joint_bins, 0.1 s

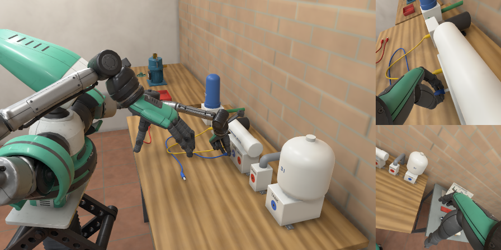R joints 17 124 34 117 -62 78 -139, 385 -244 436, 0 0 -100, 100 0 0, 96, tips 15 -12 123, 21 106 124, 4 106 125, -13 107 122, -28 104 102. L joints 83 42 -80 72 56 -95 147, 623 335 57, 35 -15 -92, 34 -90 28, 9, tips 14 -34 124, 23 -57 126, 6 -59 125, -10 -43 56, -22 -41 51. Torso joints 241. Base. Camera 438 -841 793, 1 89 -45, 100 -1 -1

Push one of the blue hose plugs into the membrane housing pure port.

128 128 128 128 128 128 128 255 128 128 128 128 128 128 128 128 128 128 128 128 128 128 128 128 130 128 132 128 127 129 0 128 128 128 128 128 128 128 128 128 128 128 128 128 128 128 128 128 128 128
